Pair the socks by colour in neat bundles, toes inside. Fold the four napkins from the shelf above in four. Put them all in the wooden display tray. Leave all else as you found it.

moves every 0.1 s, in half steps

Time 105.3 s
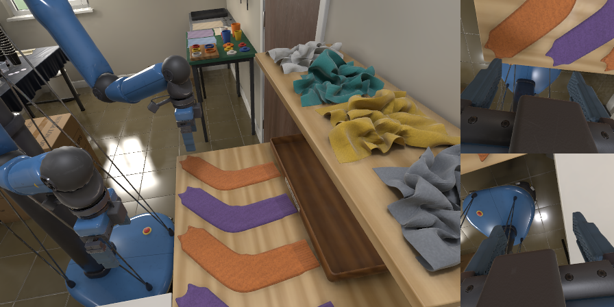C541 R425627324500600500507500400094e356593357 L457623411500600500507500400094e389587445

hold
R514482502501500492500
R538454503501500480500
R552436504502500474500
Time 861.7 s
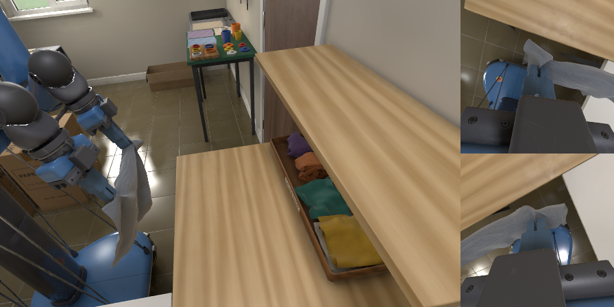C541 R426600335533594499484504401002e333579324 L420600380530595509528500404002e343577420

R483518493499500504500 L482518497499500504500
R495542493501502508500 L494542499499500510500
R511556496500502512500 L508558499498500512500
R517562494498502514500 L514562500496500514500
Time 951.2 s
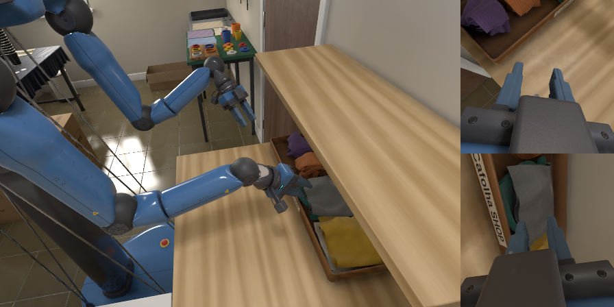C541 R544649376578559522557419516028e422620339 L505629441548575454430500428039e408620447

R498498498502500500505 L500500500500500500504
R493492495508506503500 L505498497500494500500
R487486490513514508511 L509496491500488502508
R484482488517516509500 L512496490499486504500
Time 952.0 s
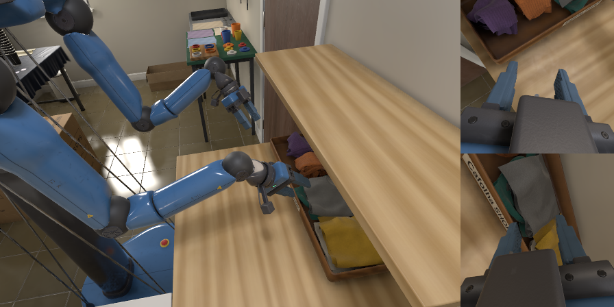C541 R538643371575563520565425488050e418621338 L509628438552577463444498417053e409620445

R486482488517518511505 L511494492502486502504
R492484487515518510500 L511494492500486502500
R496484485515518510505 L511496492500486502503
R498484486517520511500 L511498492501486504500
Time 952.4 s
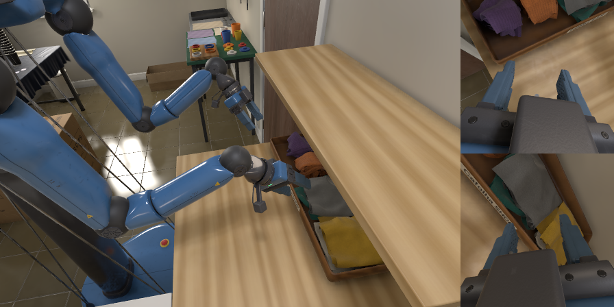C541 R536639368573566517568433469060e419621338 L512628436554578470454498411060e410619444

R498484488517520511505 L511496492501486504503
R498486488514520512500 L512496490502486502500
R498484488514520512505 L512496490502484502504
R498484486517520511500 L511496492501484504500
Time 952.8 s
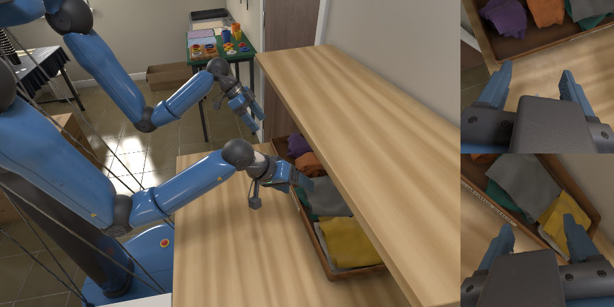C541 R536635365569571514567444451070e421620338 L515627434555580477464498407067e412619442

R498484486517520511505 L511496492501486504503
R500484488517520511500 L511496492500486502500
R498486488515520510505 L509496491500486502504
R498486488514520512500 L509496493501486504500
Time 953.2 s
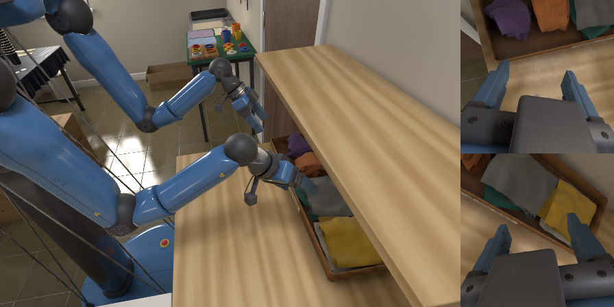C541 R536633363566574513563455436080e424619338 L517626432556581483474497404074e415618440

R498484488516520512500 L509496491501486504503
R500486488515522510500 L511496492502486502500
R501490490513524510505 L511496492502486502503
R503488492513524510500 L509496491501486504500
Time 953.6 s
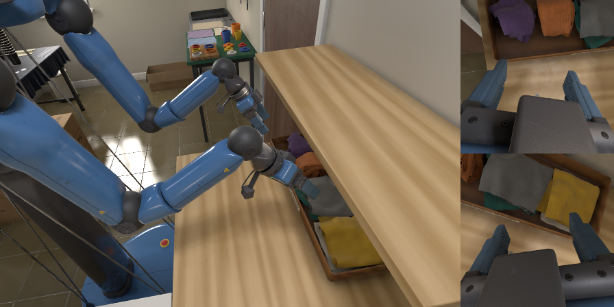C541 R536629360561578510552470420085e428618339 L519625430555583491486498401080e418617439

R503490492513522510500 L509496491501486504504
R503490492513522510500 L511496492502486502500
R503490494515524510504 L509496491500486502503
R503490494515524510500 L509494491500486502500
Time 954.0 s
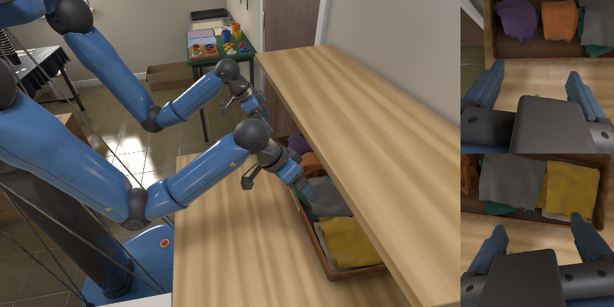C541 R536627358557582508538483409089e433617340 L522625428553584497497498400087e421615436

R503488492513524508500 L509494491501484504503
R501488492513524508500 L510496489501486504500
R501490492513524510505 L511496492502486502504
R503490494513522510500 L509496491502486502500
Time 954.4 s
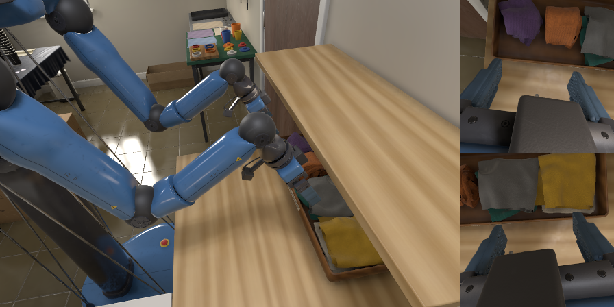C541 R537625357552585507522494403094e437615340 L524624426551586504509500400094e425613434

R503490494513520510500 L507496491501486504500
R501492496509514505500
R500498498 L502498498500498500500
L500500500
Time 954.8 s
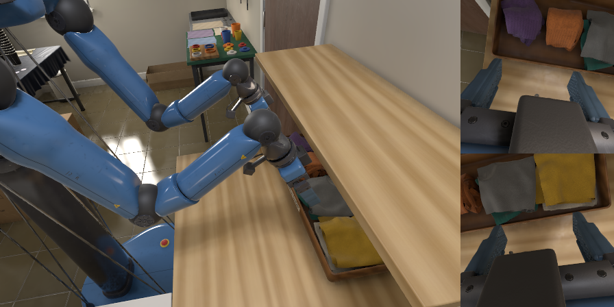C541 R537624356550586507514500401094e440614340 L525624425550587507514500401094e428612433

hold
R496498499 L496500499
R477496495501500496500 L480496499501500496500
R457492492501500494500 L460492500501500492500
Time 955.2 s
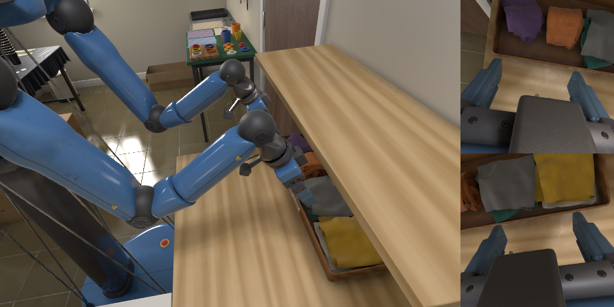C541 R534624355551586507514500401094e438615339 L522623425551586507514500401094e426613433

R445488490501500492500 L450488499501500490500
R445488490499500490500 L448488498501500490500
R447490490499500490500 L450490499501500492500
R449492491501500492500 L454492499501500492500
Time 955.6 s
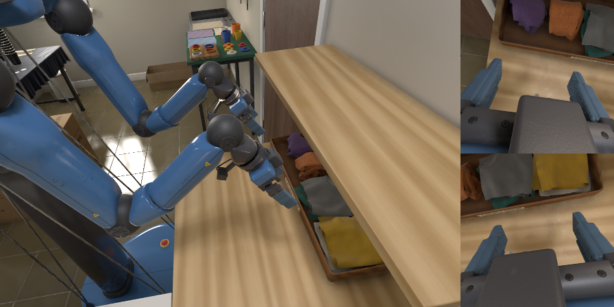C541 R522621353558581508514500401094e425619337 L511621425557582508514500401094e414618434

R449492491501500492500 L454492499501500492500
R451492491501500492500 L456492500501500492500
R469494493 L472494500
hold
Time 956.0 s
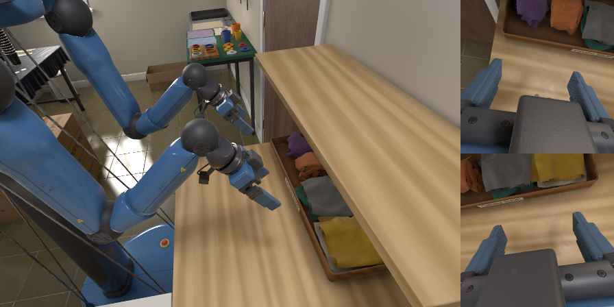C541 R513619351561579508514500401094e415622336 L503619425561579508514500401094e405621435

R502500500500500500500
R504502501
L502500500
hold
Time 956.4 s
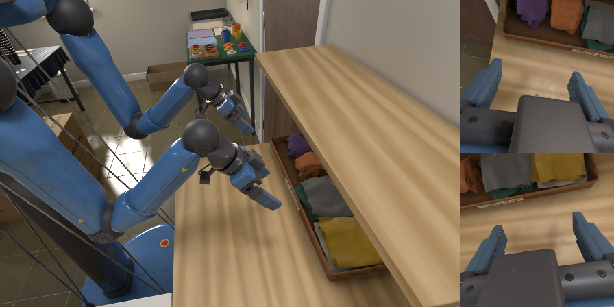C541 R514620351561579508514500401094e415622336 L504619425561579508514500401094e405620435

hold
hold
hold
hold
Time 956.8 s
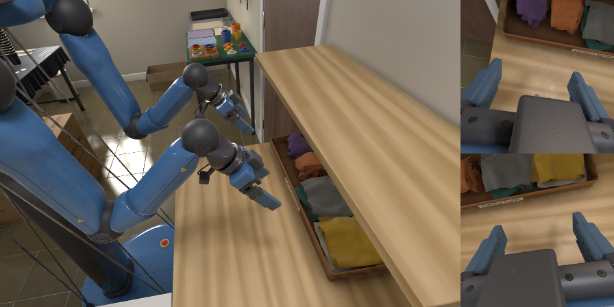C541 R514620351561579508514500401094e415622336 L503619425561579508514500401094e405620435

hold
hold
hold
hold
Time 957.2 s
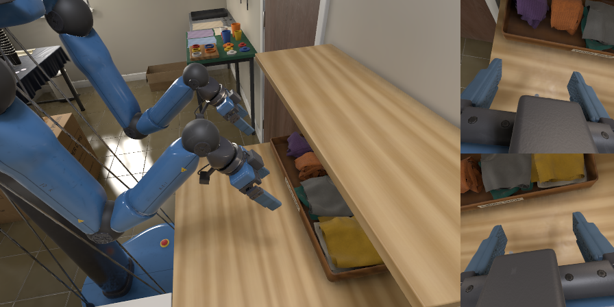C541 R514620351561579508514500401094e415622336 L503619425561579508514500401094e405620435

hold
hold
hold
hold
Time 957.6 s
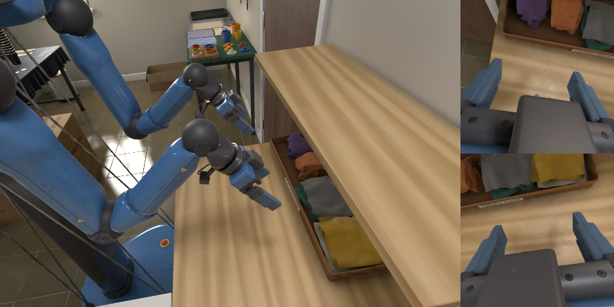C541 R514620351561579508514500401094e415622336 L503619425561579508514500401094e405620435

done
